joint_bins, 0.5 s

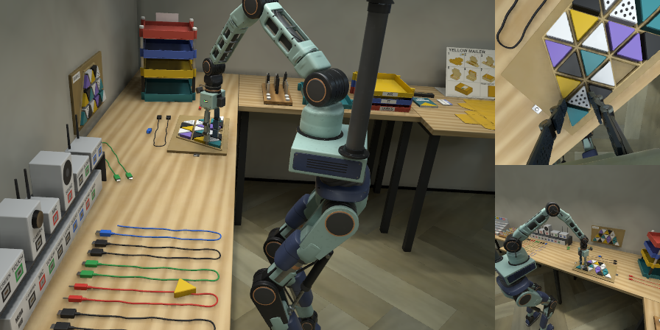R joints 31 50 -4 94 6 37 -22, 472 -293 52, 0 1 -100, -29 -96 -1, 52. Torso joints 361. Base. Camera -25 1461 788, 17 -89 -43, -97 -22 7

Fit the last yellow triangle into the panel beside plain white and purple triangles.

121 112 126 140 126 129 131 118 128 128 128 128
